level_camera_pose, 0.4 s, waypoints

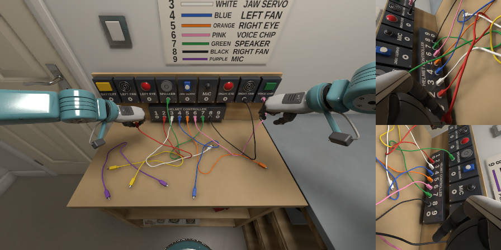R 272 297 313, 24 91 34, -82 0 57, 11, tips 16 28 124, 15 66 125, 6 43 74. L -204 371 365, -23 88 41, -86 1 -50, 0, tips 15 -37 124, 17 -57 126, 5 -36 72. Base. Head 0 46. Camera 493, 0 72 70, 100 0 0
R568574328524591534418500557011t500500500i500500500m500500500 L449593341477588541414501450000t500500500i500500500m500500500 B500500500 E500500

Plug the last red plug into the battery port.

L421585340488579560402500479000t504473488i505528486 E501500
